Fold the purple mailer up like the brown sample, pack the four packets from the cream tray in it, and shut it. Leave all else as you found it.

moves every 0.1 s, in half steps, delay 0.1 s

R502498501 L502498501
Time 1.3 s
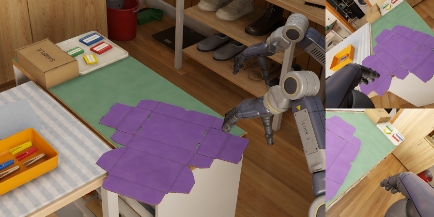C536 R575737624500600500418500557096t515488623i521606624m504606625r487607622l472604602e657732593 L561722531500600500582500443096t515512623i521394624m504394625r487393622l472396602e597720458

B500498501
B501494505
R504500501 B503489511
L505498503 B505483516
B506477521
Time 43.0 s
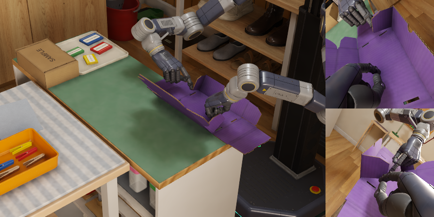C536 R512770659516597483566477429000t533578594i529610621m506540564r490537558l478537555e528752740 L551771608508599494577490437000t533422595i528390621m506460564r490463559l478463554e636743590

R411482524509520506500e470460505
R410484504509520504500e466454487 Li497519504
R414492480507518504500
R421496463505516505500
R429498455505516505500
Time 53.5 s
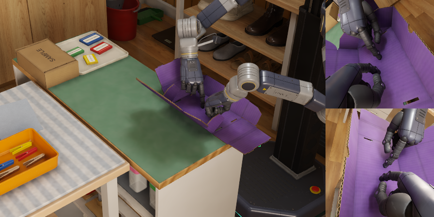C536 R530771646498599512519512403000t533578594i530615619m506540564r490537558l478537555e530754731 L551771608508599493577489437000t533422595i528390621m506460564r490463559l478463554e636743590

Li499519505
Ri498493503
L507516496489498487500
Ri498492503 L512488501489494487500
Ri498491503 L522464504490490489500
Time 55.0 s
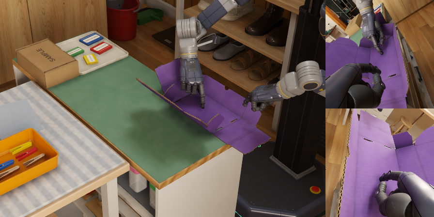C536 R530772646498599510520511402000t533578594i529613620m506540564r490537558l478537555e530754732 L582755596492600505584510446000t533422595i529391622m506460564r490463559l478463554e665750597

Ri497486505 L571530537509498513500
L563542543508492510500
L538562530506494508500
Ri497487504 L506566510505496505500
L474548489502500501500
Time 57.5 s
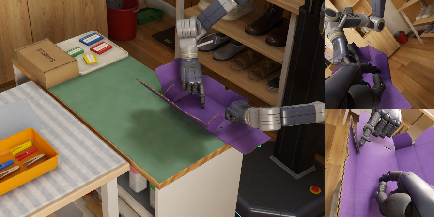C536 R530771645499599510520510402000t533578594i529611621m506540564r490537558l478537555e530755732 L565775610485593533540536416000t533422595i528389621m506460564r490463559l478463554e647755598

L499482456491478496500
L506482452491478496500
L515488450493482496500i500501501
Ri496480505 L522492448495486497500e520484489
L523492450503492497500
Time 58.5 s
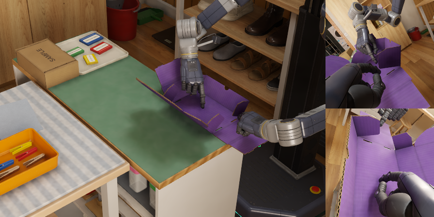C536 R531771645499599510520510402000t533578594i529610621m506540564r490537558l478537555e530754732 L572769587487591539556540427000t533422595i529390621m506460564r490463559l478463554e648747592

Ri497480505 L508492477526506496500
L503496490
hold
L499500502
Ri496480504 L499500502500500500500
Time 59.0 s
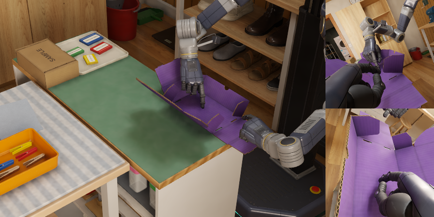C536 R530771645499600510520510402000t533578594i529610621m506540564r490537558l478537555e530754732 L573767583490582556553552433000t533422595i529390621m506460564r490463559l478463554e642743589

Li500499499
Lt506498502i501490495m500502512r500501503
Lt517496502i503477486m499487545r500501526l501502511
Ri497479505 Lt529493497i504473481m499437561r496468558l494486541
Lt528492490i504476479m500389527r490412549l480444547
Lt518493489i503485484m501397489r488394511l473418520
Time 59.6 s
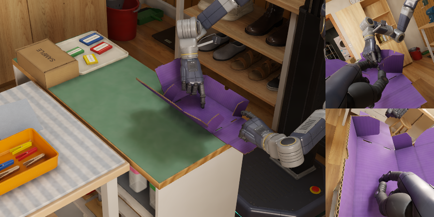C536 R531771645499600510519510402000t533578594i529610621m506540564r490537558l478537555e530754732 L574767583490582556553552433000t550419598i532369609m505448611r490463588l479465570e642743589

Lt507496493l477431491
Lt504498496m500482482r496469480l492466481
Ri496479505 Lt502499499m500495493r499489489l498488488
Lt501500500r499494493l499494493
Ll499496495
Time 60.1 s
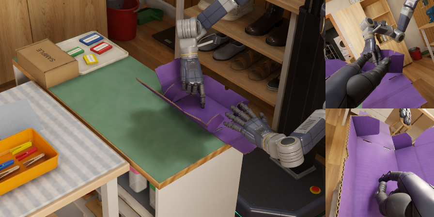C536 R530771645499599510519510402000t533578594i529610621m506540564r490537558l478537555e530754732 L574767583490582556553552433048t569412586i535354593m505344599r477356598l452380587e642743589

L487500509506502500500
Ri496479506 L460500525521504497500
L442502539526506496500
L445512546515504498500
L463520538506500500500e483510510
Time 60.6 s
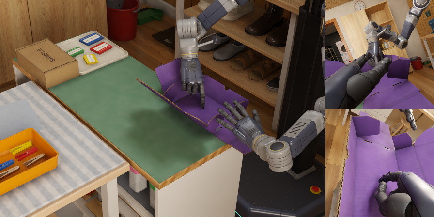C536 R531771645499600510519510402000t533578594i528610622m506540564r490537558l478537555e530754732 L566767588492575566552559439048t569412586i535354593m505343597r477352594l451376582e633743590

Ri497480505 L486524523502500501500
Ri497480505 L503522513
Ri497481505 L512510516
L518500519
Ri496481504 L519500522
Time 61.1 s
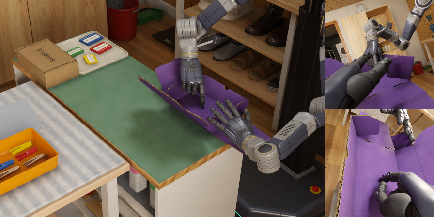C536 R530771645499600510519510402000t533578594i529610622m506540564r490537558l478537555e530754732 L564772596493573568552561440048t569412586i535354593m505343597r477352593l450375580e635748593

L519502522l500502503
L517504521
Ri496479504 L517506523
L517508521l501503504
L514508516
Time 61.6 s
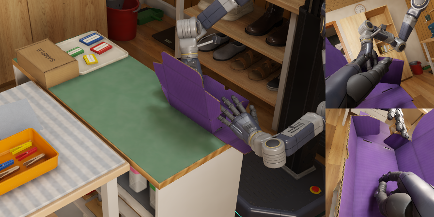C536 R531771645499600510519510402000t533578594i529610621m506540564r490537558l478537555e530754732 L568772601492573568551561440048t569412586i535354593m505343597r477352593l450375580e641753596

L506506510l500503504
Ri497479505
hold
hold
Ll499503503
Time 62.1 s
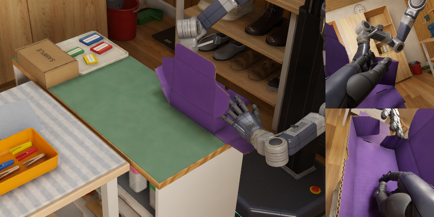C536 R531771645499600510519510402000t533578594i529610621m506540564r490537558l478537555e530754732 L570773603492573568551561440048t569412586i535354593m505343597r477352593l451376581e643755598

R499520510
R504488507510500503500e484480490
R514450504502500501500e477472486
R529426499494496500500i500496501 Ll498503503
R545424501490490499500i502511498
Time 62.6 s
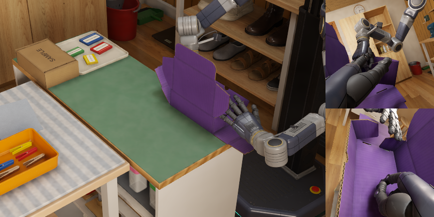C536 R532767645499599510519510402000t533578594i526591626m506540564r490537558l478537555e528752731 L570773603492573568551561440048t569412586i535354593m505343597r477352593l452376582e643755598

R563438504488486497500i502514497
R575458505486484496500i502512497 Ll498503503
R585484506488484497500i502510497
R592504505489484495500
R580520504491486496500
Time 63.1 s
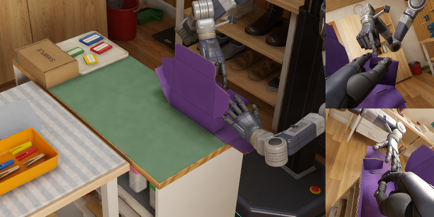C536 R550753645500600499532499405000t533578594i528606622m506540564r490537558l478537555e528752727 L570773603492573568551561440048t569412586i535354593m505343597r477352593l451376582e643755598

R560532501495490497500i500501500
R535544499e527528517
R512550495498498499500e525526523
R489534487
R476512481
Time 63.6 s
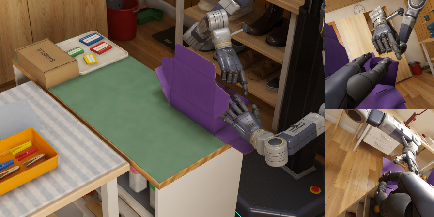C536 R564762645503600494539493408000t533578594i529610622m506540564r490537558l478537555e536760730 L570773603492573568551561440048t569412586i535354593m505343597r477352593l451376582e643755598

R474496481
R476488481 Ll498502502
R479488484
R485492488
R489496493i499501499
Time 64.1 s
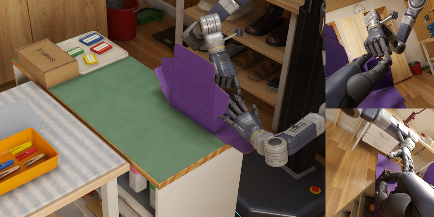C536 R557762639503600494540493408000t533578594i530609622m506540564r490537558l478537555e533757727 L570773603492573568551561440048t569412586i535354593m505343597r477352593l450376581e643755598

Ll499503504
Ri498501499
hold
hold
Ri499500500
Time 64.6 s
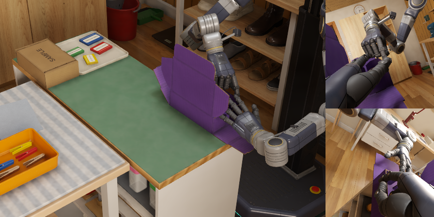C536 R556762638503600494540493408000t533578594i529609621m506540564r490537558l478537555e533756727 L570773603492573568551562440048t569412586i535354593m505343597r477352593l450376582e643755598

Ll500502503
R501500504
hold
hold
hold
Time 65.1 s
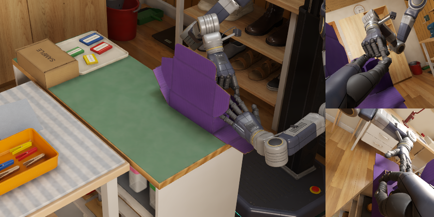C536 R556762639503600494539493408000t533578594i528609621m506540564r490537558l478537555e533757727 L570773603492573568551561440048t569412586i535354593m505343597r477352593l451376582e643755598

R500500500 L494512498494500509500
L489520495488500522500l498502502
L485524494487500528500e498500499
L483524494487500528500
R499498502i499501500 L484522492485500527500
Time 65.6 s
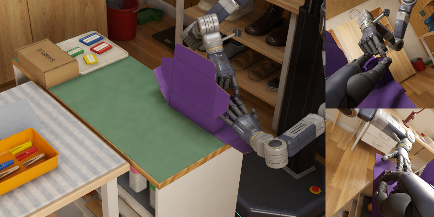C536 R556762638503600494539493408000t533578594i528609621m506540564r490537558l478537555e533757727 L567776601481575563541564435048t569412586i535354593m505343597r477352593l451376582e643755599

L484520492486500523500l499502502
L486512496492500514500l499502502
Ri500501500 L491506504l499502501
R500500500 Ll499501500
R500500508498500499500i501501500 Ll499500499
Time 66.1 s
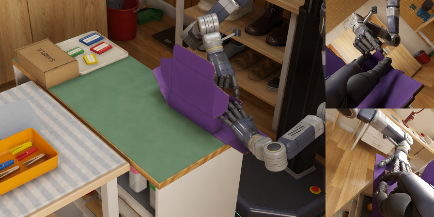C536 R556762638503600494539493408000t533578594i528609621m506540564r490537558l478537555e533756727 L563779600467576556529565430049t569412586i535353591m505343597r477352593l450376582e642756599

R498500547489496503500 Li499502503
R496498588480490507500 Ll499500499
R477498597473486509500 L499504504l499500499
R454502589470486511500i500499500e582548590 Ll499500498
R439506583468486510500 Li500502504l499499497
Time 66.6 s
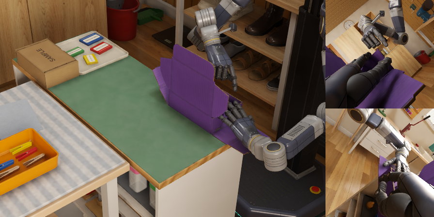C536 R553762653499598480545482413000t533578594i529611621m506540564r490537558l478537555e543766742 L563779600467576556529565430049t569412586i534353592m505343597r477352593l450376582e642756599

R431506581468484510500 Ll499498496
R430506579470484511500 Li500503505l499498496
R428508576470484511500 Ll499498496
R426510570470484511500 Li501503504l499498496
R426510561470486513500 Li501504505l499498496
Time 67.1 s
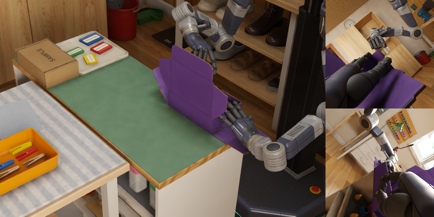C536 R535763673495587451559463428000t533578594i529610621m506540564r490537558l478537555e564774754 L563779600467576557529565430049t569412586i534353592m505343597r477352593l450375579e642756599

R422512554468486512500 Ll499498496
R422512544468484510500 Ll500498496
R432512524470484511500e456480519 Ll500498496
R440510501472488511500e453480513 Li501504505
R441508474484494506500e444476500
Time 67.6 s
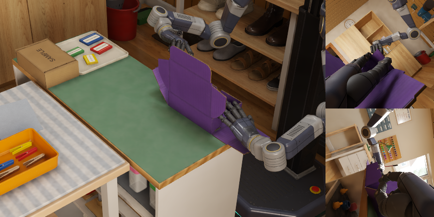C536 R514765685496567426573451451000t533578594i529610621m506540564r490537558l478537555e559771758 L563780600467576557530565430049t569412586i534353592m505343597r477352593l449374578e642756599

R442502454e435468489 Li501505506l501499497
R457486452506494502500 Ll501499497
R475472460510490501500 Ll501499497
R496466468513490491500 Ll500499497
R510468470513490481500 Ll500499497
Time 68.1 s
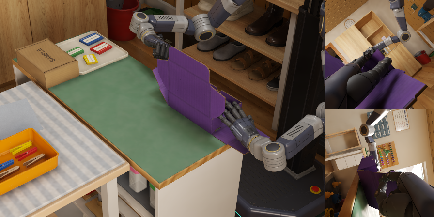C536 R501763675500565424577451459000t533578594i529610621m506540564r490537558l478537555e542762756 L563779600467576557530565430049t569412586i534354593m505343597r477352593l450373577e641756599

R519478468511492472500 Ll500499497
R523486469509494467500 Ll500499497
R524492471509494467500 Ll500499497
R524496471510496468500i500501500 Ll500499497
R524498471513498466500 Ll500499497
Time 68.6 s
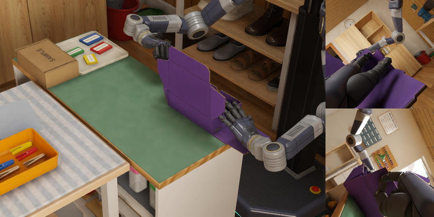C536 R506758666524569432566437459000t533578594i529609621m506540564r490537558l478537555e534757750 L563779600467576557530565430049t569412586i534354593m505343597r477352593l450373577e642756599

R522500473515498467500e489494485 Ll500499497
R521502474517498467500 Ll500499497
R518502478516500471500 Ll500499497
R512500487508500484500 Ll500499497
R505500497502500494500 Ll500499497
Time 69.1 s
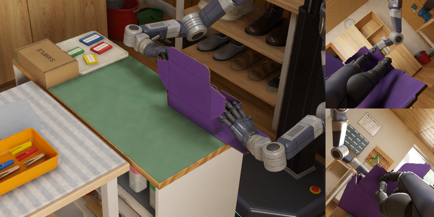C536 R512758659547567443545426450000t533578594i529610622m506540564r490537558l478537555e532757746 L563779600467576557530565430049t569412586i534354593m505343597r477352593l450373577e642756599

Ll500499497
Ll500499497
Li501504506l500499497
Rt499493508i499500500m500499504 Ll500499497
Rt497472523i497498501m500500522r500500501 Ll500499497
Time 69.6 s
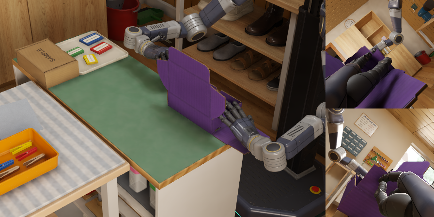C536 R513759659548566443543425449000t533578595i529610622m506540564r490537558l478537555e533757745 L563779600467576557530565430049t569412586i534353592m505343597r477352593l450373577e642756599

Rt490438532i496496503m500526553r500500502l500500501 Li501504505
Rt487424521i496494503m500559555r500501505l501501503 Li502503504
Rt486439507i497497502m501558537r500503507 Li502503503
Rt490463496m501537510l501500502
Ri499501500m501519500l500500501 Li502504505
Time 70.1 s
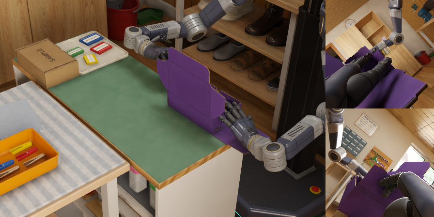C536 R513759659548566443543425449086t519498626i524605625m506593626r490539564l479538557e533757745 L563779600467576557530565431049t569412586i534354593m505343597r477352593l450373577e642756599

Rl500500501
hold
Rl500501501
R505494495t500502501i500498501m500498500 Li501504505l499499497
R510484486500498500500l500501501 L503504503l499499497
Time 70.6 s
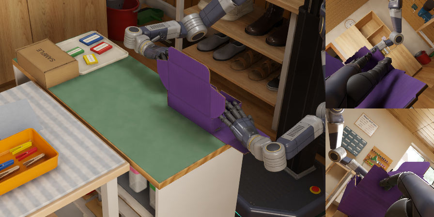C536 R513758659548566443543425449096t515488623i523605624m507605626r490540566l479538559e533757745 L563779600467576557530565430049t569412586i534354593m505343597r477352593l450373577e642756599

R513478481500496500500t500504502i500496501m500496500
R513478481500496500500t500504501m500499500 L503504505i501504505
R515484483502496501500t500511502i500494501m500495500r500500498l501500499
R514490485t500521503i500489501m500490500r500500497l501500497 L501506502i502504504l500499498
R516494486501500502500t500520502m500490500 Li502503503
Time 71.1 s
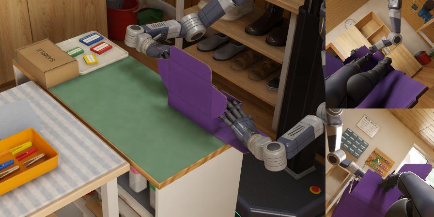C536 R516754654550567445545426450086t515497625i523598626m506598626r490540565l479539559e531755743 L563779600467575557530565431048t569412586i534354593m505343597r477352593l449373577e642757600

R516496486503500503500t501525500i500488501m500488500r500500497l501500497 Li502503502
R514498487503500503500t500513499i500492500r500500497l501500498 Li502502502l501499498
R514500487503500505500t501514497i500489499m500491499l500500498 Li503502501l501499498
R514502487505500505500t499491498i501495498m500495500r500500504l500500504 Li503501500l501500498
R514502487507500506500t499481499i501505499m500505500l500500504e492492500 Li503500499
